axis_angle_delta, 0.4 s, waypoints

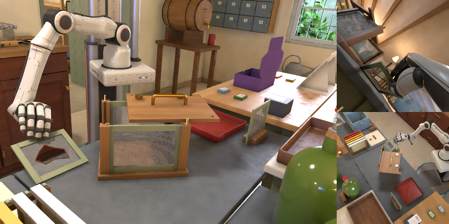R 578 -464 793, 91 -9 -41, 42 34 85, 8, tips 21 51 176, 29 82 178, 5 79 178, -18 74 172, -39 78 155. Base. Camera 1535 -537 1282, -79 48 -38, 49 87 8

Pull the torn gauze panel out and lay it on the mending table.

position: -0.3 0.1 -1.8; rotation: 0.05 0.87 -0.49 0.1; gripper: 2.9; thumb: 0.1 -1.1 0.0; index: 0.1 0.5 0.0; middle: 0.0 0.8 0.0; ring: 0.1 1.3 0.0; little: 0.0 1.3 0.0
base: 0.0 0.0 0.0
